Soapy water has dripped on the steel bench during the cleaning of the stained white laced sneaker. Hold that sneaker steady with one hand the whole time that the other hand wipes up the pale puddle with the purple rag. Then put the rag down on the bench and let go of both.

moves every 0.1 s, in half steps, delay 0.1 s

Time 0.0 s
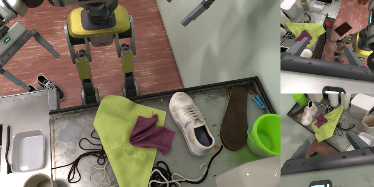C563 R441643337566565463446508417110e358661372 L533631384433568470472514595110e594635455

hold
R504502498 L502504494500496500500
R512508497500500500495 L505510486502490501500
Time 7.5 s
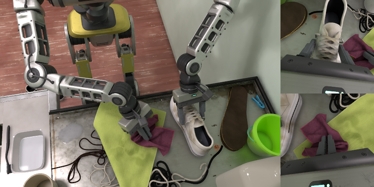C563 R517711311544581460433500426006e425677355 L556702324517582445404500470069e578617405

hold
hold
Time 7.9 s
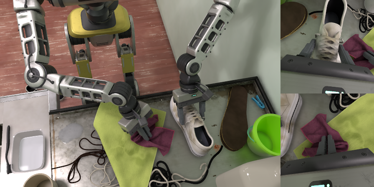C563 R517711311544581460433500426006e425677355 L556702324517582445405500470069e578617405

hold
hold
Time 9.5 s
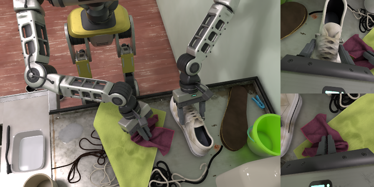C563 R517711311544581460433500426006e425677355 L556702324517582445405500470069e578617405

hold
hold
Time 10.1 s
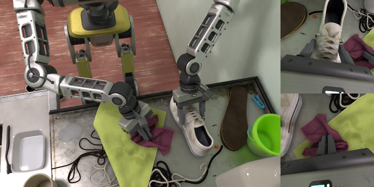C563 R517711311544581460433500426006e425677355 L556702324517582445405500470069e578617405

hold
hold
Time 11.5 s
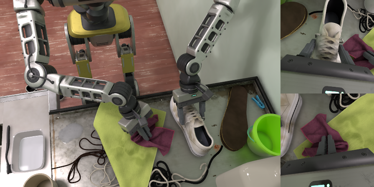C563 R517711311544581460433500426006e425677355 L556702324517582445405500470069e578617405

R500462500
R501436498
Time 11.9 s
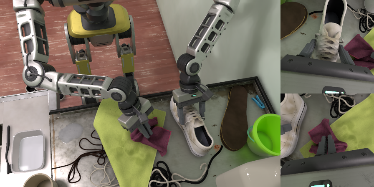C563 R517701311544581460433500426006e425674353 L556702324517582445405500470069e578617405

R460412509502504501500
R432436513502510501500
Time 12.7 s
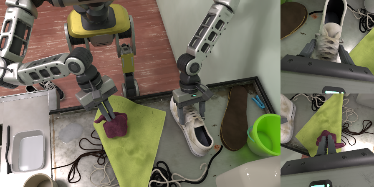C563 R482682319535582455421500439005e401668351 L556702324517582445405500470069e578617405

R393500523503516502500
R393500526503516502500
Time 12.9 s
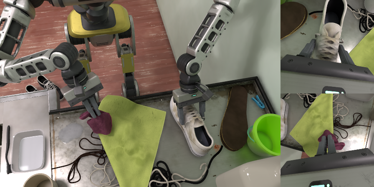C563 R470682322532583454417500444005e391669353 L556702324517582445405500470069e578617405

R395500524503516502500
R402500522502516501500
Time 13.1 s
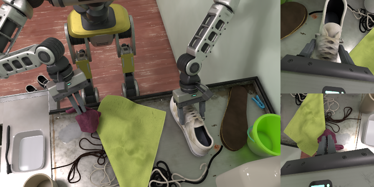C563 R458682324528583452414500449005e381669357 L556702324517582445405500470069e578617405

R411500520502514501500
R434500517503510502500
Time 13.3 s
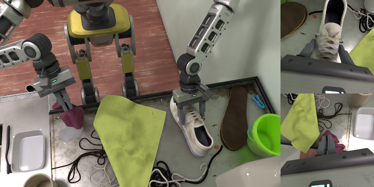C563 R448681327526583451411500454005e372668362 L556702324517582445404500470069e578617405

R457500510502506501500
R479500504502504501500
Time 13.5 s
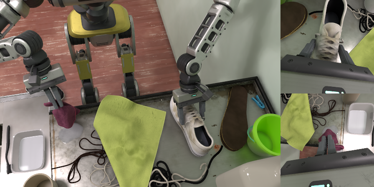C563 R441681328523584451410500457005e366667367 L556702324517582445404500470069e578617405

hold
hold
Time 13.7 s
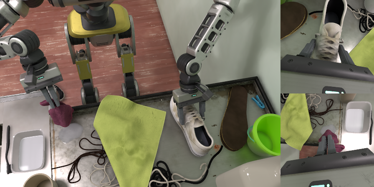C563 R440681329523584451409500458005e363666368 L556702324517582445405500470069e578617405

hold
hold
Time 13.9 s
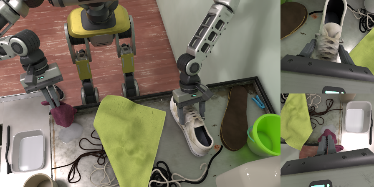C563 R440681329523584451409500458005e363666368 L556702324517582445405500470069e578617405

hold
hold
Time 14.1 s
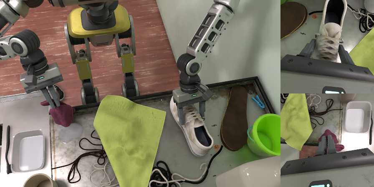C563 R440681329523584451409500458005e364666368 L556702324517582445405500470069e578617405

hold
hold
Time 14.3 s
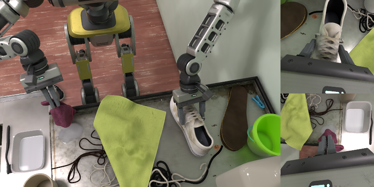C563 R440681329523584451409500458005e364666368 L556702324517582445405500470069e578617405

hold
hold
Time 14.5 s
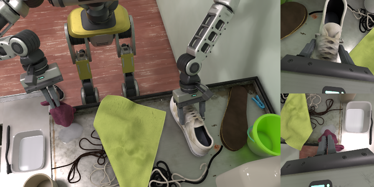C563 R440681329523584451409500458005e364666368 L556702324517582445405500470069e578617405

hold
hold
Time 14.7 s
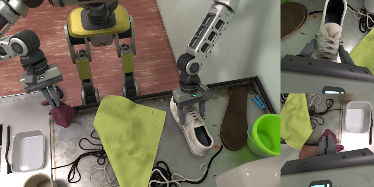C563 R440681329523584451409500458005e364666368 L556702324517582445405500470069e578617405

hold
hold
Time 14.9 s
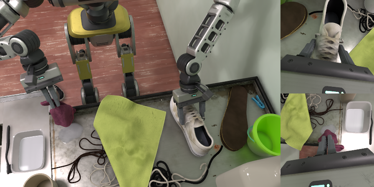C563 R440681329523584451409500458005e364666368 L556702324517582445405500470069e578617405

hold
hold
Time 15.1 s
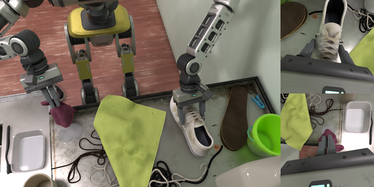C563 R440681329523584451409500458005e364666368 L556702324517582445405500470069e578617405

hold
hold
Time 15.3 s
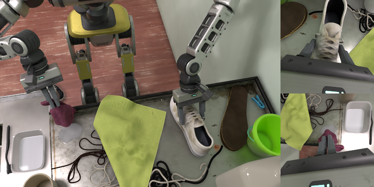C563 R440681329523584451409500458005e364666368 L556702324517582445405500470069e578617405

hold
hold
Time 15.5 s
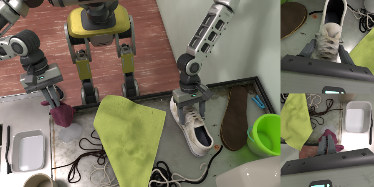C563 R440681329523584451409500458005e364666368 L556702324517582445405500470069e578617405

hold
hold
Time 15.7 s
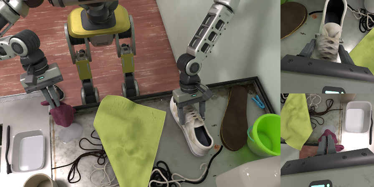C563 R440681329523584451409500458005e364666368 L556702324517582445405500470069e578617405

hold
hold
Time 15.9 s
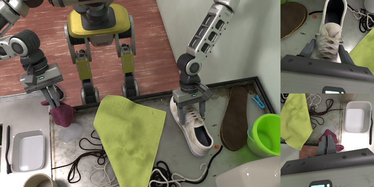C563 R440681329523584451409500458005e364666368 L556702324517582445405500470069e578617405

hold
hold
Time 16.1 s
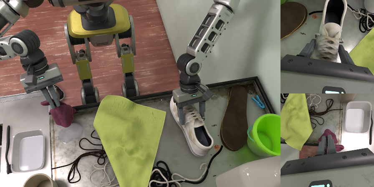C563 R440681329523584451409500458005e364666368 L556702324517582445405500470069e578617405

hold
hold
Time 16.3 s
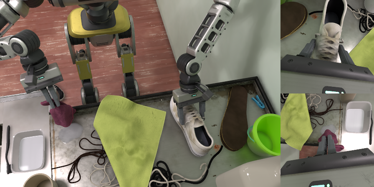C563 R440681329523584451409500458005e364666368 L556702324517582445405500470069e578617405

R503512492
R505524484
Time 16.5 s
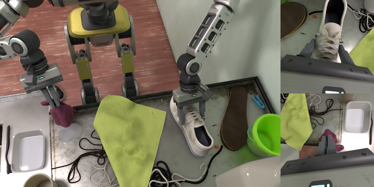C563 R440681328523584451409500458005e364666368 L556702324517582445405500470069e578617405

R507540475
R510552467
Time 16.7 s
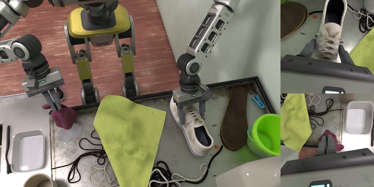C563 R441685326522584451409500458005e364667368 L556702324517582445404500470069e578617405

R514558463
R514558463
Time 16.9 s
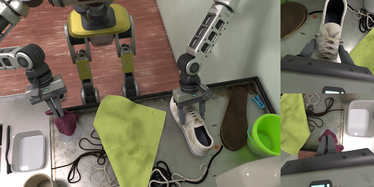C563 R442691322522584451409500458005e365670369 L556702324517582445405500470069e578617405

R512558469
R509554472
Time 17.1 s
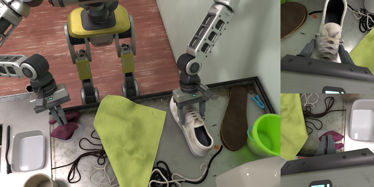C563 R443698318522584451409500458005e366673369 L556702324517582445405500470069e578617405

R508550473
R507548478
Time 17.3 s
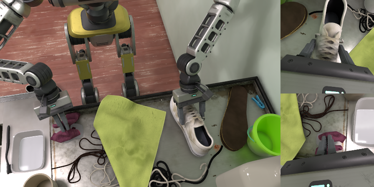C563 R444704315522584451409500458005e367675369 L556702324517582445404500470069e578617405

R508540483
R504528488
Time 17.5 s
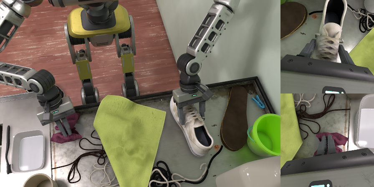C563 R445709313522584451409500458005e369677369 L556702324517582445405500470069e578617405

R502512494
hold
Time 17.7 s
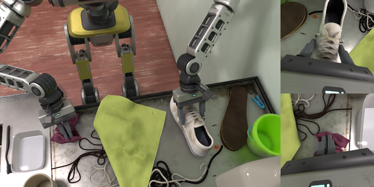C563 R446711312523584451409500458005e369679369 L556702324517582445405500470069e578617405

hold
hold
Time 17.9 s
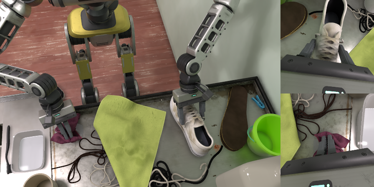C563 R446711312523584451409500458005e370679369 L556702324517582445405500470069e578617405

hold
R508504496
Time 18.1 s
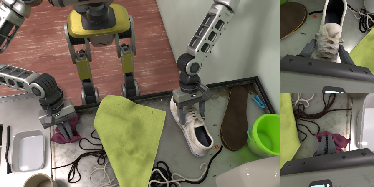C563 R446711312523584451409500458005e370679369 L556702324517582445405500470069e578617405

R522504492
R535504504
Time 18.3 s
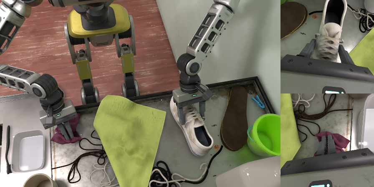C563 R447711311523584451409500458005e370679369 L556702324517582445405500470069e578617405

R542504528
R535502540
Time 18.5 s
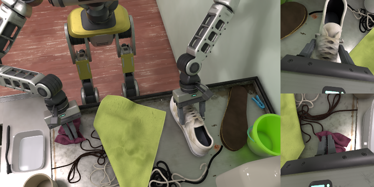C563 R451711312522584451409499458005e373680367 L556702324517582445405500470069e578617405

R520502543
R497504536
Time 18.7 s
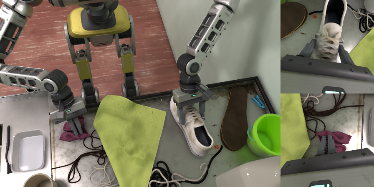C563 R454711317522584451409499458005e375681366 L556702324517582445405500470069e578617405

R477504523
R458504505
